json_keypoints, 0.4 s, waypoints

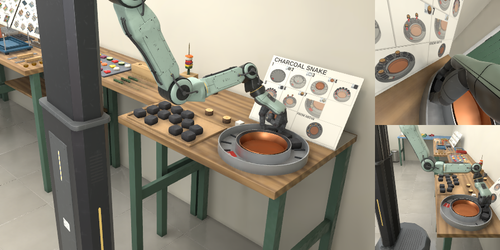R 683 -128 34, 0 -1 -100, 48 -88 1, 30, tips 19 23 149, 20 89 150, 8 54 76, -13 52 68. Base. Camera -647 -1196 836, 57 70 -43, 78 -63 3
{"arm": {"points": [683.3, -127.3, 154.1, 671.3, -106.2, 34.0, 695.2, -149.8, 34.3], "thumb": [19.1, 22.8, 148.7], "index": [19.9, 89.4, 150.3], "middle": [8.2, 53.9, 75.8], "ring": [-13.5, 51.5, 67.7]}, "base": [0.0, 0.0, 0.000]}

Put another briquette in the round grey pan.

{"arm": {"points": [677.8, -115.0, 188.5, 665.5, -93.6, 68.4, 690.6, -138.0, 68.7], "thumb": [19.2, 21.8, 148.7], "index": [20.0, 90.2, 150.3], "middle": [8.2, 52.3, 84.0], "ring": [-13.5, 49.9, 73.9]}}
